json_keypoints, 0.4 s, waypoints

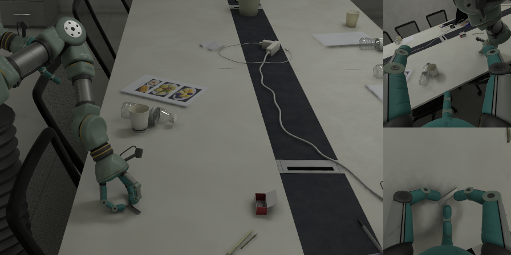R 342 -452 10, 9 -58 -81, -79 -54 30, 29, tips 0 -22 133, 19 11 132, -19 11 133. L 435 -9 281, 45 -85 -27, -81 -52 26, 142, tips 0 82 147, 71 -41 147, -71 -41 147. Camera -410 -1383 890, 64 60 -47, 69 -72 2
{"right": {"points": [331.1, -382.3, 107.6, 360.7, -438.5, 2.9, 322.6, -464.7, 17.5], "thumb": [0.0, -22.4, 132.6], "index": [19.3, 11.3, 132.5], "middle": [-19.0, 11.2, 132.9]}, "left": {"points": [380.3, 92.6, 313.4, 368.8, -51.3, 302.0, 500.6, 32.8, 259.3], "thumb": [0.0, 82.0, 146.6], "index": [71.1, -41.0, 146.5], "middle": [-71.1, -41.0, 146.5]}}

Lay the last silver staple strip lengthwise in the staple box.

{"right": {"points": [331.3, -381.3, 104.6, 360.9, -437.5, 0.0, 322.7, -463.6, 14.4], "thumb": [0.0, -22.6, 132.6], "index": [18.9, 10.9, 132.4], "middle": [-19.0, 11.4, 132.8]}, "left": {"points": [380.3, 92.7, 313.5, 368.7, -51.2, 302.0, 500.5, 32.9, 259.4]}}
